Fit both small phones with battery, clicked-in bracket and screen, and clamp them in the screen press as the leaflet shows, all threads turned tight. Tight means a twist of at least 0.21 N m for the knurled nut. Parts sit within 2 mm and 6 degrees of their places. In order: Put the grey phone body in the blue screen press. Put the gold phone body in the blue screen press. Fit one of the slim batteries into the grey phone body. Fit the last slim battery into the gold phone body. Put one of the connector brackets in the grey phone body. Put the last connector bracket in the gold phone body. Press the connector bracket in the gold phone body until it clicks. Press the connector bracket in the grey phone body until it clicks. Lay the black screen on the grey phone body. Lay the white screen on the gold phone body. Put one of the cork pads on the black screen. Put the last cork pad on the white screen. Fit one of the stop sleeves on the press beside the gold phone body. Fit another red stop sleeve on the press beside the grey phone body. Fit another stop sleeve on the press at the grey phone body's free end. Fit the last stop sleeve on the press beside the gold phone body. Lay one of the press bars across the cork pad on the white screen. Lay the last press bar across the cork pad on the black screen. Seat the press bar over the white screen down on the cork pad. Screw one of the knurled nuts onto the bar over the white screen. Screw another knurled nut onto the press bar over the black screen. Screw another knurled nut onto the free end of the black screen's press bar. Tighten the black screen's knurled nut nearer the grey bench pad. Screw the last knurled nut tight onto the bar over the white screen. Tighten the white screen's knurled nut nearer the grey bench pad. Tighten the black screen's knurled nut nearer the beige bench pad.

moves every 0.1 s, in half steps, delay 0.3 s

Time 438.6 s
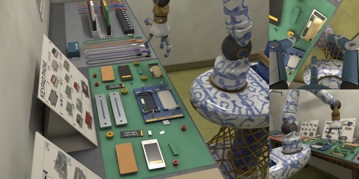C538 R525664532500600500599500517083t500450647i543524647m457525646e567551488

R501534502
R500516500
hold
R502500499
hold
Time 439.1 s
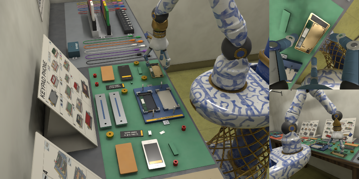C538 R525679534500600500599500517086t500449647i544525647m456525646e557556491

R500500500
R500506500
R500516500
R500520500
R502518499
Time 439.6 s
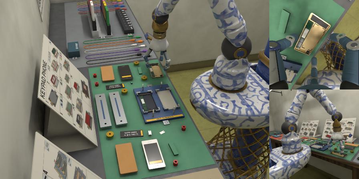C538 R525679534500600500599500517086t500449647i544525647m456525646e556556491

R502514499
R500510500
hold
hold
hold
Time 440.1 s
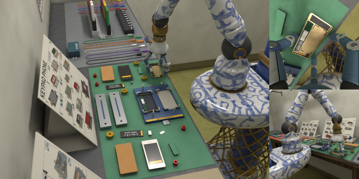C538 R525684534500600500599500516086t500449647i544525647m456525646e553558492

R500500500t500506500i495497500m505497500
Rt500511500i490495500m510494500
Rt500512500i489494500m510494500
Rt500512500i490494500m510494500
Rt500503500i497498500m503499500
Rt500505499i495497499m505497499
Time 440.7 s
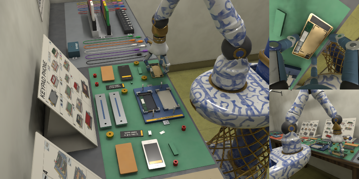C538 R525685534500600500599500517072t500456647i538522647m462522646e553558492

hold
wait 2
R500498500
R500494500
R500490500
R501476497
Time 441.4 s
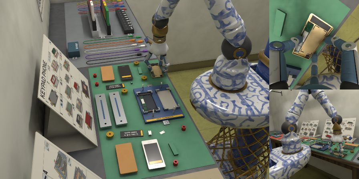C538 R525684534500600500599500516059t500461647i531520646m469520646e553558492

R502462492
R504450473
R507444452500498500500
R511454426
R515472406499496498500
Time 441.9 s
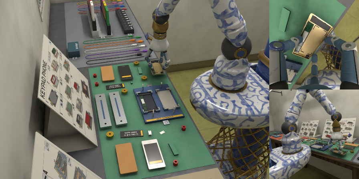C538 R526676531500600500599500517059t500461647i531520646m469520646e561553489

R516486396499496498500
R516494396500496500500
R518498395500496500500
R518500395
R518500395497496499500
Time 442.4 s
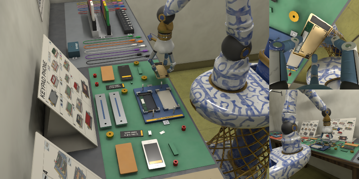C538 R530669506500600501598500520059t500461647i531520646m469520646e581547484

R517502398497496499500
R513514415
R509526437497498499500
R506532465e473508455
R502532489500500500500e472508456
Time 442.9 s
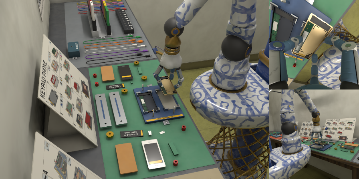C538 R534670478500600501597500523059t500461647i531520646m469520646e587546483

R499520498
hold
hold
hold
R498502501
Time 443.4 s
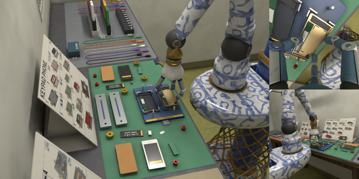C538 R535677474500600500597500523059t500461647i531520646m469520646e581547475

R498504501
R499512498
R500518500
R500516500
R500512500
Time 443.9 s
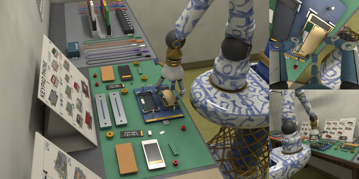C538 R535678474500600500597500523059t500461647i531520646m469520646e580548474

hold
hold
hold
Rt500503499i501500500m501497500
Rt500498499i505503500m496500500
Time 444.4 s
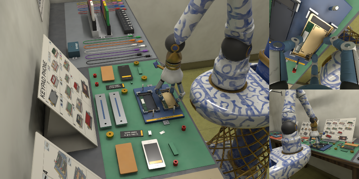C538 R535681474500600500597500524057t500461647i529517646m469520646e577549472

Rt500493500i511506501m491503501
Rt500491500i511506501m489504500
Ri510505500
Rt500497500i505503500m496502500
Ri502501500
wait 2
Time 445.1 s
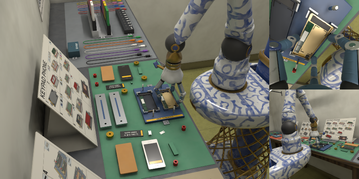C538 R535681474500600500597500523080t500452647i542524646m458524647e577549472

R500498500
R500490500
R500482500
R500484500
hold
R500498500
hold
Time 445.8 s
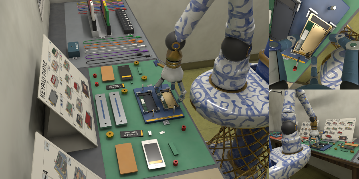C538 R535678474500600500597500524081t500452647i542524647m458524647e580548474

hold
R494482502497490499500t500506500i495497500m505497500
R487464506497474499500t500511500i490494500m510495500
R479466511500452500500t500512500i490494500m511494500
R469474511500432500500t500507500m507496500
R463482512500418500500t500508498i490494497m510494497
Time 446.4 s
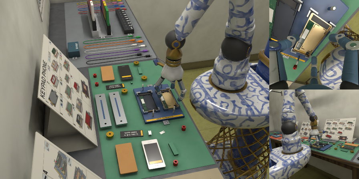C538 R534675474500600499596500529075t500455647i540523647m460523647e583547478

R460490516500410500500t500502500i498499500m502499500
R459496517500406500500t500503500i497498500m503498500
R458498516500406500500t500512497i486492496m514492496
R458500516500406500500t500500501i499500501m500500501
R458500516500406500500t500497501m497502501
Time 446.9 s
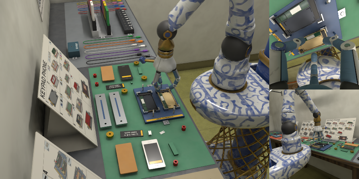C538 R525670478500600499552500585050t500467646i529516646m472516646e579548477

R459500517498404501500
R459500517498406501500
R458500516500406500500
R458500516500406500500
R459500517498406501500
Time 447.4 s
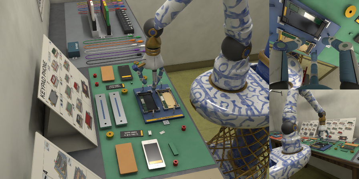C538 R513669482500600499465501594048t500468647i527516647m473516646e570550476

R459500517498406501500
R458500516500406500500
R458500516500406500500
R458500516498406501500
R458500516498406501500
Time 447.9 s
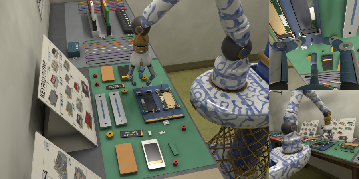C538 R501670487500600500405500530049t500468647i528516647m472516646e561554480

R460500516500406500500e471516514
R459502515500406500500
R458502516498406501500
R459504517498406501500
R459510517500406500500
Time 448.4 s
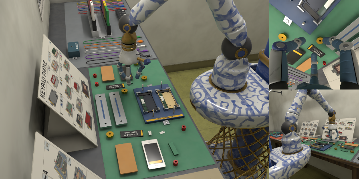C538 R490670491501600500418500443049t500468647i528516647m472516646e552558485

R459516515500408500500
R464524514498418501500
R470530513498432501500
R480534506499454503500
R489534502499476503500
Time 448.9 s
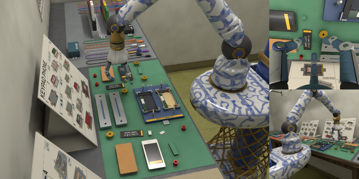C538 R478672496501600500492500400049t500468647i528516647m472516646e543565493

R498520501
hold
hold
hold
R501508502
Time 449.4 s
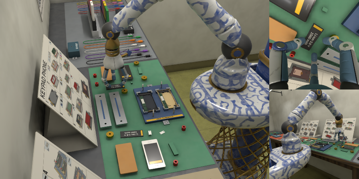C538 R474680497500600499522499402049t500468647i528516647m472516646e539569496

R503516501502500499500
R503518501
R500518500
R500514500
R500508500
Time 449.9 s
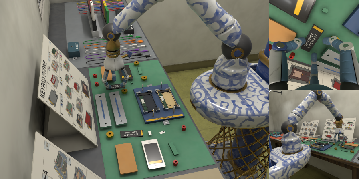C538 R475682497500600500522500402049t500468647i528516647m472516646e538570496

R500504500
hold
hold
hold
Rt500505500i495497500m504497500
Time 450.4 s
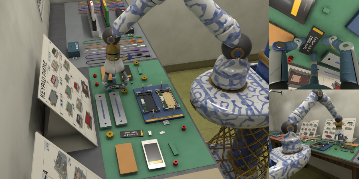C538 R474685497500600500522500402049t500468647i528516647m472516646e537571496

Rt500511500i490494500m509494500
Rt500512500i489493500m510494500
Rt500512500i490494500m510494500
Rt500500499m505498500
Rt500503499i497497498m502498499
Rt500506497i495495496m504497497
hold
